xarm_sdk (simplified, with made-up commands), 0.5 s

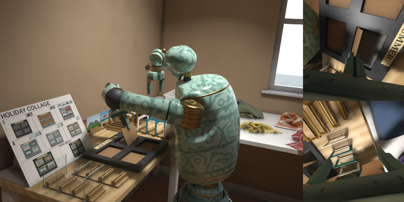R 324 -366 236, -1 0 -100, -50 -87 0, 110. L 427 -58 95, -43 5 -90, 87 -26 -42, 3. Base. Camera 151 1371 605, 11 -96 -24, -99 -12 6
right.set_servo_cartesian([324.4, -366.1, 235.9, 179.8, 0.3, -30.0])
right.set_gripper_position(850)
left.set_servo_cartesian([427.1, -57.6, 94.6, -154.9, 4.0, 75.3])
left.set_gripper_position(21)
base.move(0.0, 0.0, 0.0)

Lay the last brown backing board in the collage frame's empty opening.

right.set_servo_cartesian([324.2, -366.0, 236.0, 179.8, 0.2, -30.0])
left.set_servo_cartesian([421.1, -61.7, 80.9, -155.1, -0.2, 73.2])
left.set_gripper_position(199)
